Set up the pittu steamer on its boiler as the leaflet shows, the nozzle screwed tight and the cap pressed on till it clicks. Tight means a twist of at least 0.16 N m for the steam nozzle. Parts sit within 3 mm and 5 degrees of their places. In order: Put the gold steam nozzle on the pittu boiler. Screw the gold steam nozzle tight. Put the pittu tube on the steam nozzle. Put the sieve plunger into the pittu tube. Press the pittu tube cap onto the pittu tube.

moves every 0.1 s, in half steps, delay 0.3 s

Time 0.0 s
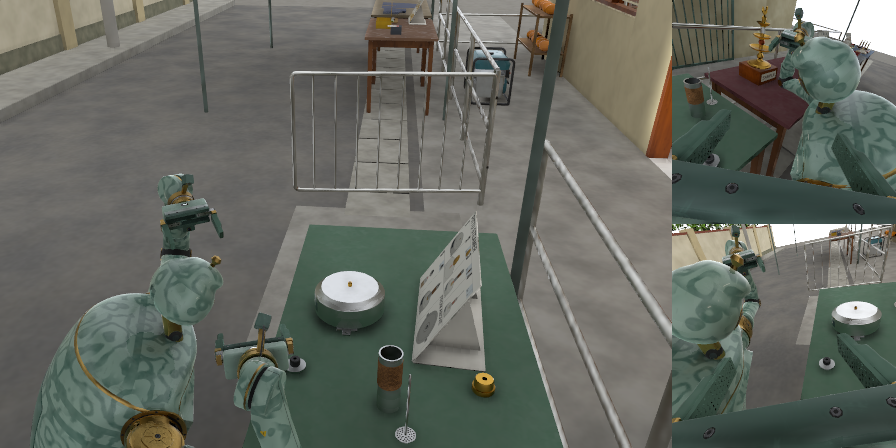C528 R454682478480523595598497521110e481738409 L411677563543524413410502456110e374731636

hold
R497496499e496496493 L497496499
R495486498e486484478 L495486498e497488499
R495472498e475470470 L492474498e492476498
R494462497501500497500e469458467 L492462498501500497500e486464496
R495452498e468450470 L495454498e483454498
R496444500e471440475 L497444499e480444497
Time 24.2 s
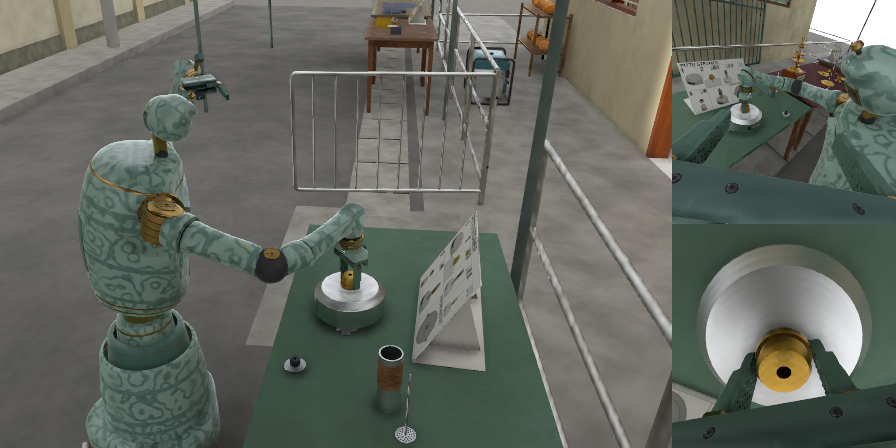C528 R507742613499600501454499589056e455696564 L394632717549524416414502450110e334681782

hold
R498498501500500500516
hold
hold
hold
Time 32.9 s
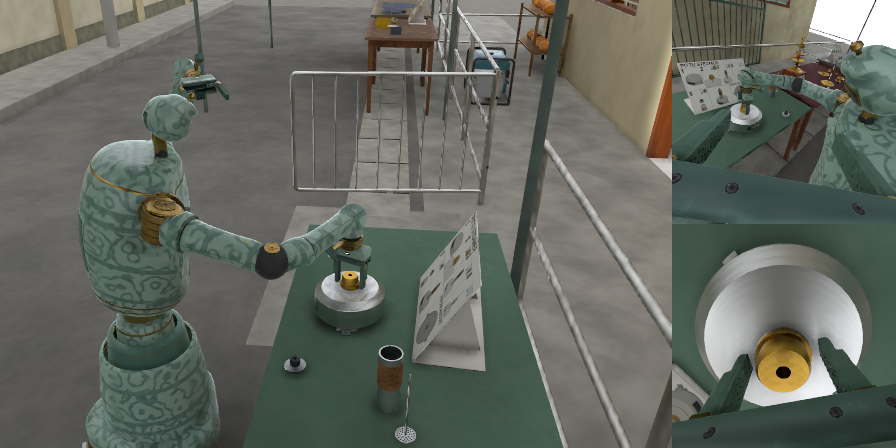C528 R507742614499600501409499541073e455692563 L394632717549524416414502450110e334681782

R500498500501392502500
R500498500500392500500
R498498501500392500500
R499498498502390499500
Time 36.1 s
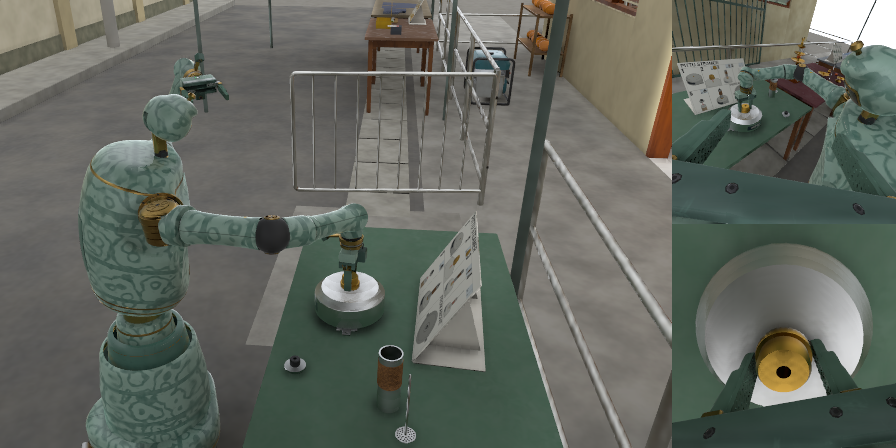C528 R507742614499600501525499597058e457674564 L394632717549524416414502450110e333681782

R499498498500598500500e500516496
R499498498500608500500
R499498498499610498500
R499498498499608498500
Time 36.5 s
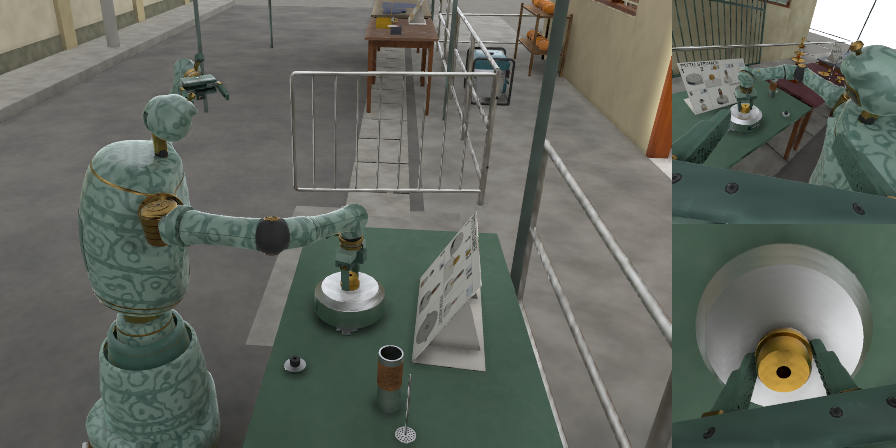C528 R507742614499600501553499585058e456674563 L394632717549524416414502450110e333681782

R499498498500608500500
R499498498500608500500
R499498498500608500500
R499498498500608500500
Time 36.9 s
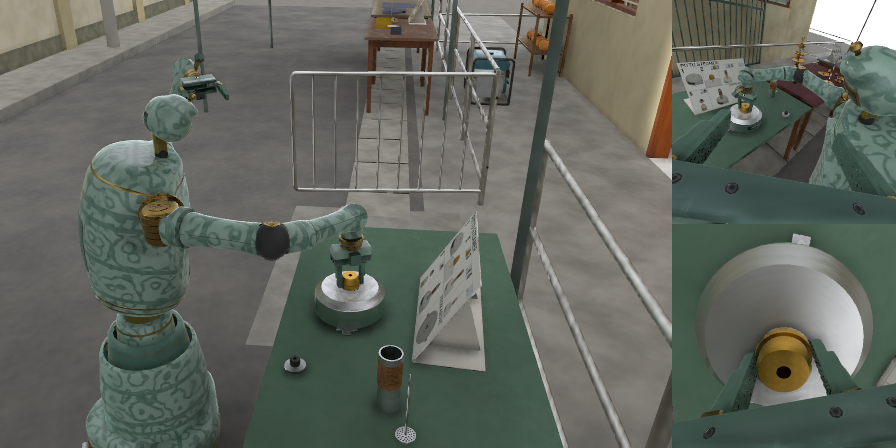C528 R507742614499600501598500520058e456677563 L394632717549524416414502450110e333680782

R499498498500608500500
R499498498498608501500
R499498498498610501500
R499498498499608498500
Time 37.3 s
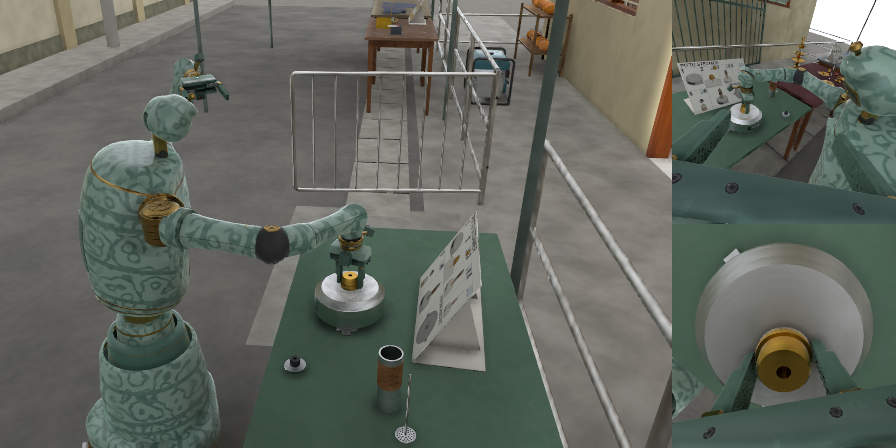C528 R507742614499600502583502444058e456680562 L394632717549524416414502450110e333681782

R499498498499606498500
R499498498499608498500
R499498498498610501500
R499498498498608501500
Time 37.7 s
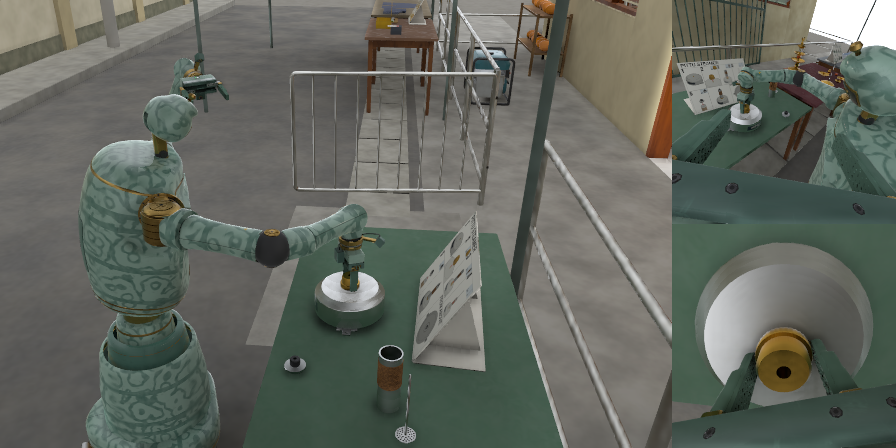C528 R507742614499600502518502402058e456682562 L394632717549524416414502450110e333681782

R499498498498608501500
R499498498497608499500
R499498498498608501500
R499498498498608501500
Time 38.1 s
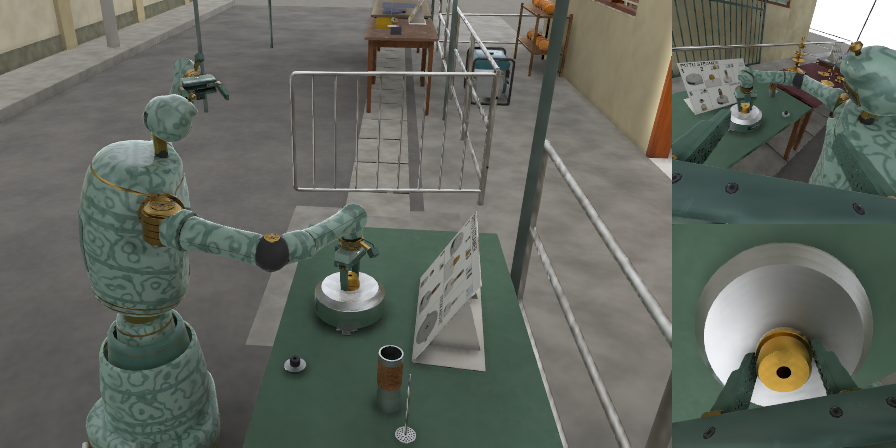C528 R507742614499600502442501419058e456685562 L394632717549524416414502450110e333681782

R499498498498608501500
R499498498498608501500
R499498498500608500500
R499498498500608500500
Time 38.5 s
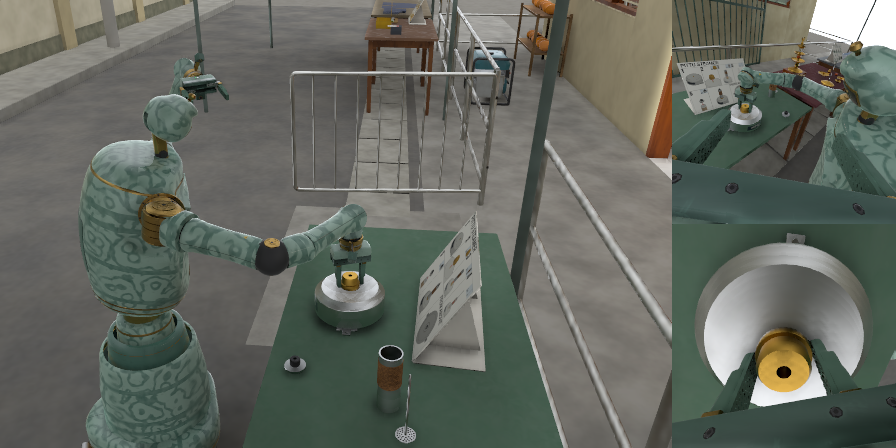C528 R507742614500600501401500485058e456689562 L394632717549524416414502450110e333681782

R497498499500608500500
R497498499500608500500
R498498501500584500500
R498498501500542500500
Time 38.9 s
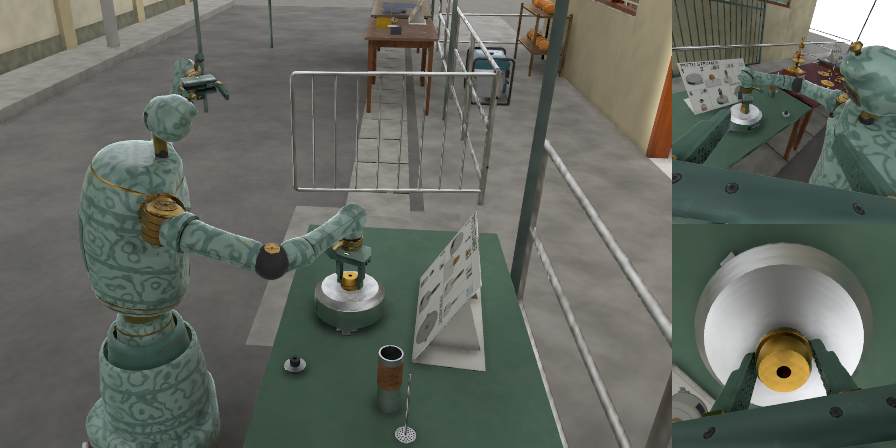C528 R507742614500600501421499561058e455692563 L394632717549524416414502450110e333681782

hold
hold
hold
hold
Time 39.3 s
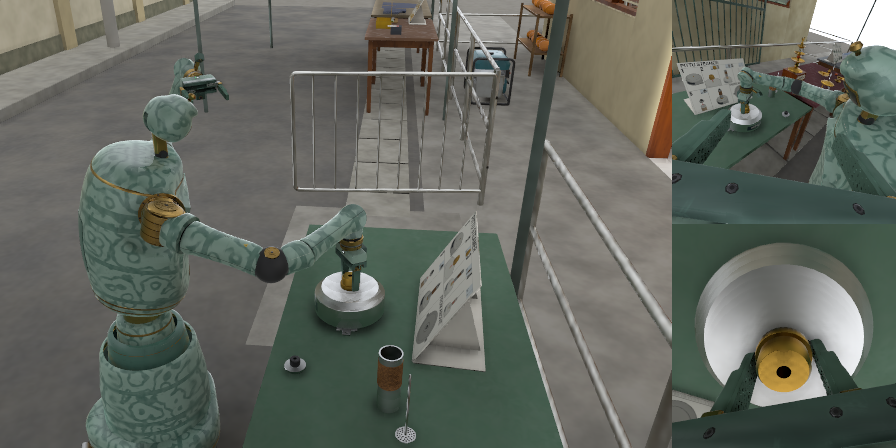C528 R507742613500600501458499591058e455695564 L394632717549524416414502450110e334680782

R497498499500500500515
hold
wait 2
R500500500500476500500
R500500500500432500500
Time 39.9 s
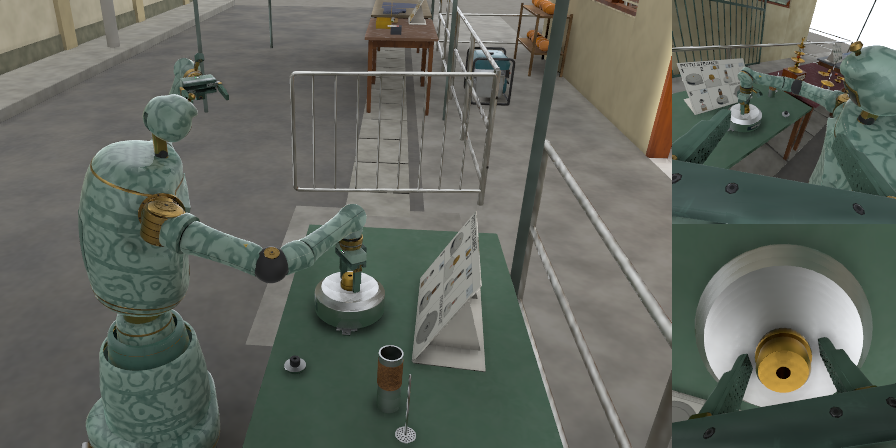C528 R507742613499600501458499591073e455695564 L394632717549524416414502450110e333681782

R499498498500402500500
R499498498500392500500
R500498500500394500500
R499500498500394500500
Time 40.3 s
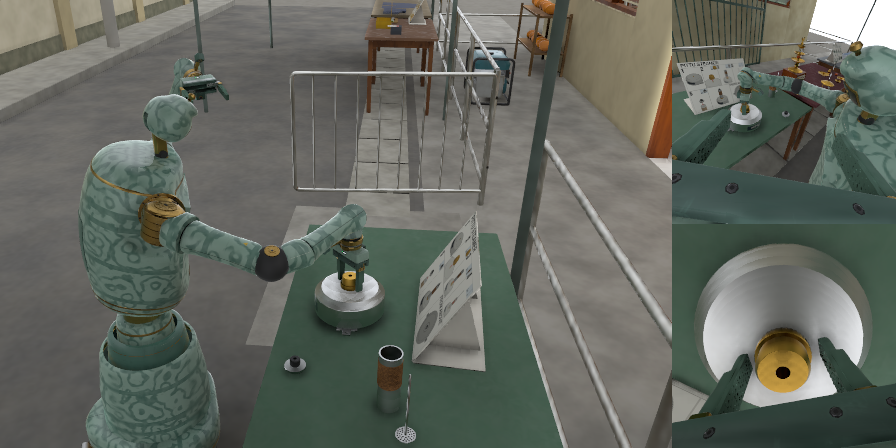C528 R507742614500600501431499573073e455694563 L394632717549524416414502450110e333681782

R499500498500392500500
R499498498500390500500
R500498500501392502500
R500498500501392502500
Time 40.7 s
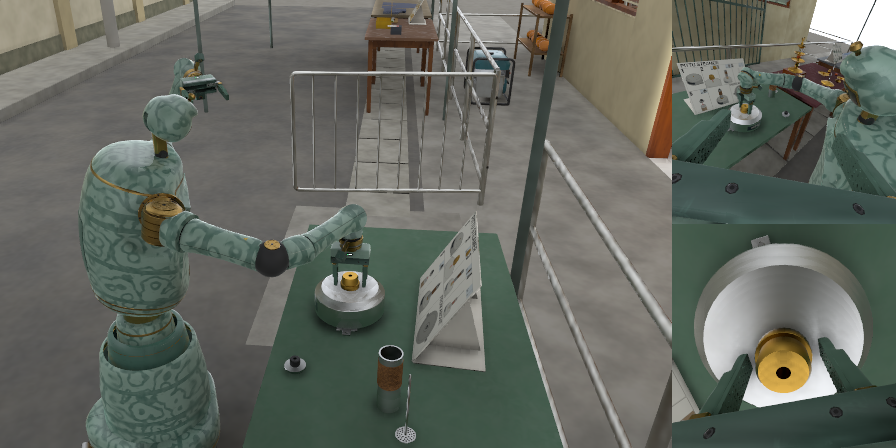C528 R507743613500600501400500502073e456690563 L394632717549524416414502450110e333681782

R500498500500392500500
R499498498502392499500
R499498498502392499500
R498498501500390500500
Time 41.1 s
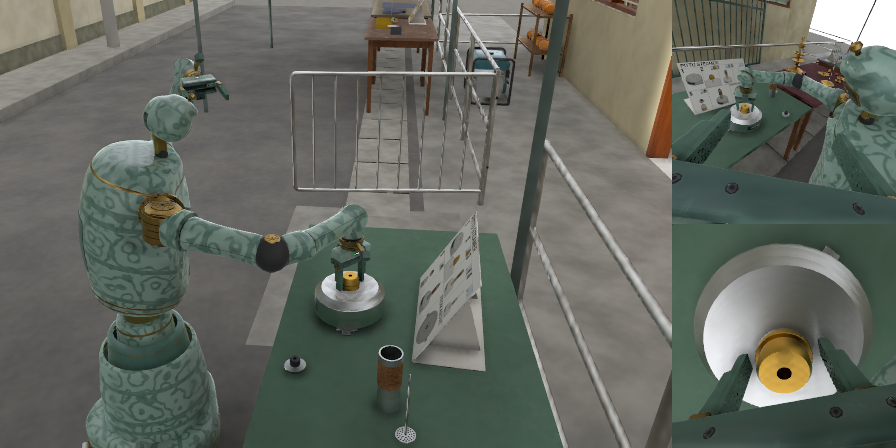C528 R507742614499600501429500430073e456686562 L394632717549524416414502450110e333681782

R498498501500392500500
R500498500500392500500
R499498498500394500500
R499498498500394500500
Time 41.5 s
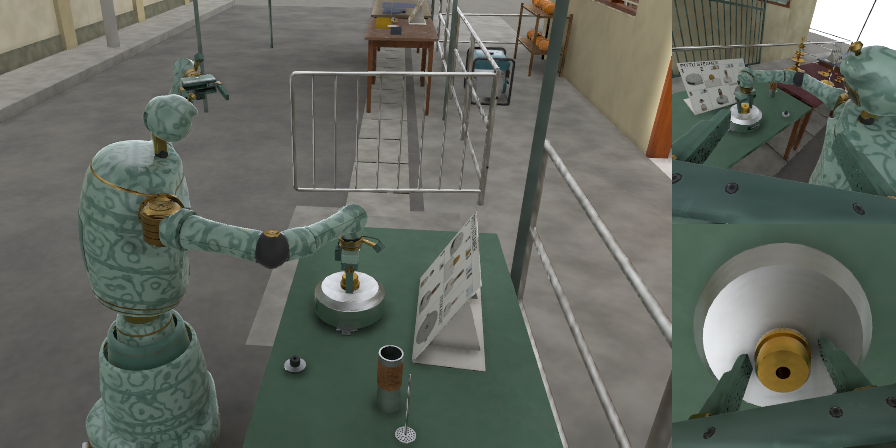C528 R507742614499600501501501400073e456683562 L394632717549524416414502450110e333681782

R499500498501392502500
R500500500501392502500
R500498500500392500500
R500498500502392499500
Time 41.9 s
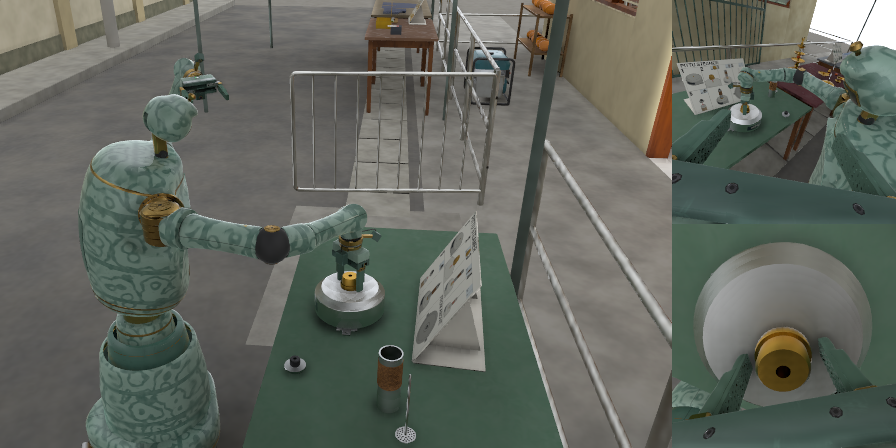C528 R507742613499600501572501431073e456680562 L394632717549524416414502450110e333681782

R499498498501392502500
R499498498500394500500
R500498500500392500500
R499500498500392500500
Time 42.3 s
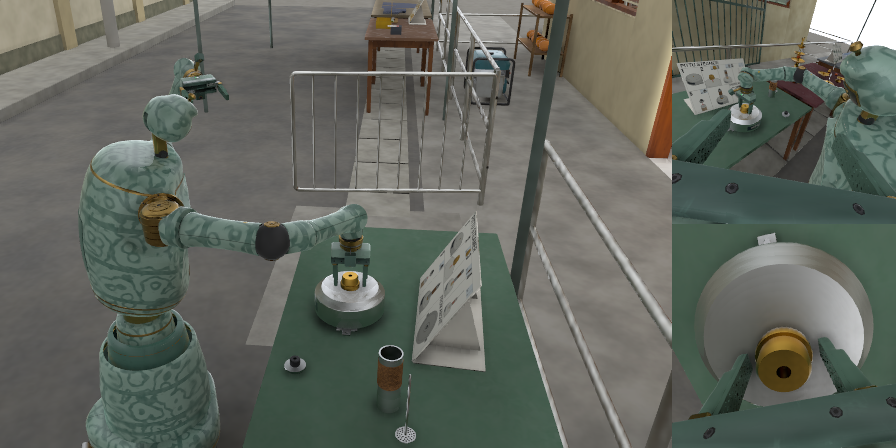C528 R507742614499600501600501504073e456677563 L394632717549524416414502450110e333681782

R500498500501392502500
R499498498501392502500
R499498498500416500500
R499500498500458500500
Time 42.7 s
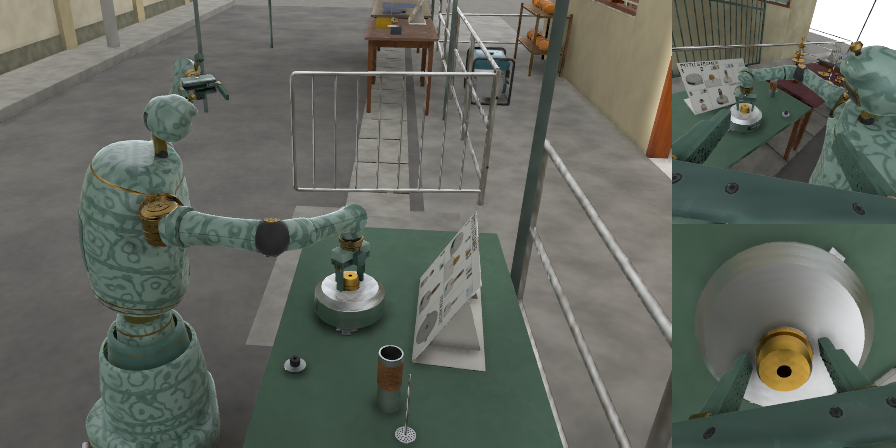C528 R507742614500600501567499574073e456675563 L394632717549524416414502450110e333681782

hold
R498500501
R498498501
hold
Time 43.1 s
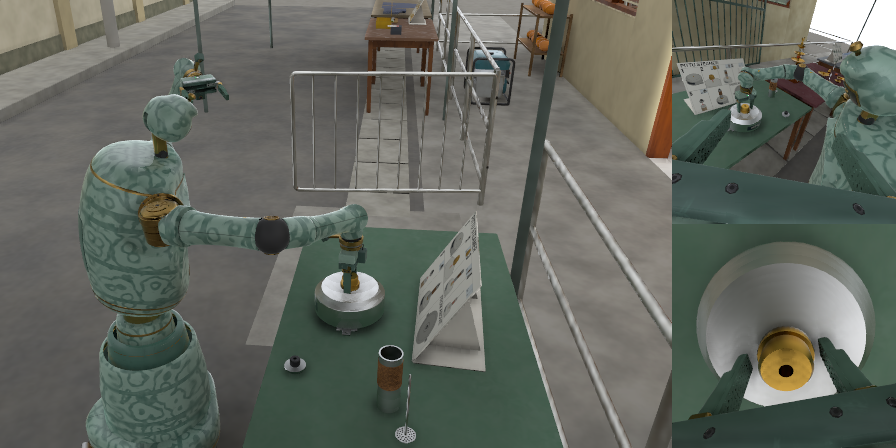C528 R507742613499600501524499597073e456674563 L394632717549524416414502450110e333681782

hold
hold
R500498500
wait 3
R499498498500500500460
R499498498500500500460
